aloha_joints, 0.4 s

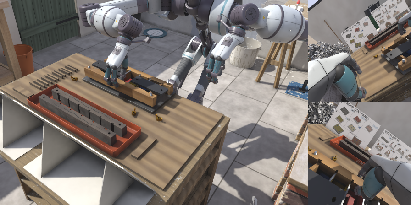R joints 120 31 -77 107 52 -90 71, 791 -2 903, 0 0 -100, 100 1 0, 22, tips 21 37 153, 30 79 155, 6 79 155. L joints -28 96 84 127 78 -77 45, 626 387 1010, 0 0 -100, -100 0 0, 49, tips 21 -23 153, 30 -93 154, 6 -92 155. Torso joints 276. Base. Camera 1564 713 1571, -67 -44 -60, -58 81 4
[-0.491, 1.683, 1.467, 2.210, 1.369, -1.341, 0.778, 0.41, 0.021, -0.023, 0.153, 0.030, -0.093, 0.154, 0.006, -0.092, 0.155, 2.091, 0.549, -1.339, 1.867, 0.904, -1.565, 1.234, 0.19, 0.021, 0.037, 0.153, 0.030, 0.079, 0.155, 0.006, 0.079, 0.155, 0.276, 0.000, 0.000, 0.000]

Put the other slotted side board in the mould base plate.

[-0.491, 1.683, 1.467, 2.209, 1.369, -1.341, 0.778, 0.41, 0.021, -0.023, 0.153, 0.031, -0.094, 0.155, 0.006, -0.092, 0.155, 2.067, 0.552, -1.346, 1.870, 0.880, -1.550, 1.239, 0.06, 0.024, 0.063, 0.145, 0.030, 0.060, 0.148, 0.006, 0.070, 0.151, 0.276, 0.000, 0.000, 0.000]
